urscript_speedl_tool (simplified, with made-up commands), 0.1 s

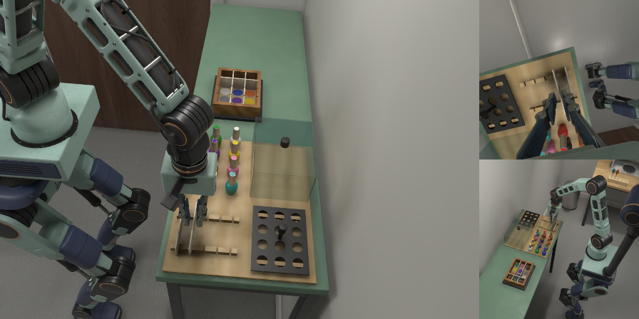R -52 701 435, 1 100 0, -100 1 6, 16. Camera 779, 5 76 65, 100 -7 0

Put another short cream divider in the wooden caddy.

speedl(in_tool([0.000, 0.001, 0.068, 0.00, 0.00, 0.00]), a=5)
rq_move(226)
